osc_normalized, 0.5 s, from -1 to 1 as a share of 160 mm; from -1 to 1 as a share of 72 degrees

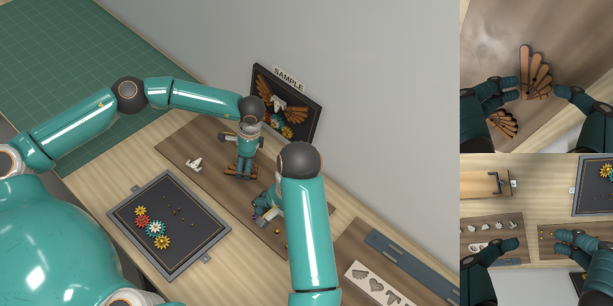R 422 -304 250, 0 -1 -100, 0 100 -1, 50, tips 0 -34 131, 12 33 132, -12 33 132. L 616 -37 29, 0 -1 -100, 82 57 0, 50, tips 0 34 131, 12 -33 132, -12 -33 132. Base. Camera 11 -517 1074, 46 41 -79, 71 -71 4

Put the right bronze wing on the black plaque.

[0.000, 0.000, 0.000, 0.000, 0.000, 0.000, 0.20, 0.000, 0.000, 0.000, 0.000, 0.000, 0.000, 0.000, 0.000, 0.000, 0.000, 0.001, -0.079, 0.000, 0.000, 0.000, 0.21, 0.000, 0.000, 0.000, 0.000, 0.000, 0.000, 0.000, 0.000, 0.000, 0.000, 0.000, 0.000]
